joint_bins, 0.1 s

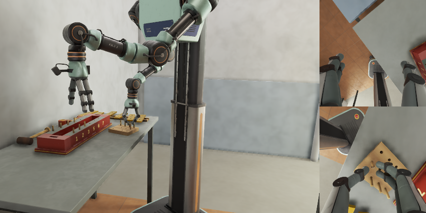R joints -51 4 111 4 -55 21, 126 -247 826, 9 2 -100, 93 -35 8, 14, tips 0 -17 146, 12 15 147, -12 15 146. L joints 38 -10 67 -8 -105 94, 601 155 1055, 0 0 -100, 0 -100 0, 126, tips 0 75 145, 12 -74 147, -12 -74 147. Torso joints 916. Base. Camera 923 969 1222, -63 -75 -20, -77 64 2

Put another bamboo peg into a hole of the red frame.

129 128 126 128 129 128 29 128 128 128 128 128 128 128 128 128 128 128 128 128 128 128 255 128 128 128 128 128 128 128 128 128 128 128 128 128
